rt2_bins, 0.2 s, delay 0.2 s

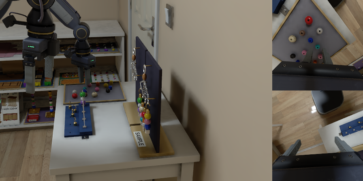R 377 -311 268, -11 2 -99, 30 95 -2, 110. L 497 259 45, 0 0 -100, -64 77 0, 29. Base. Camera 486 -1196 594, 15 91 -38, 99 -16 0

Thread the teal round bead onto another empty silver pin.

0 128 128 128 128 128 128 0 128 128 122 128 128 128 188 128 128 128
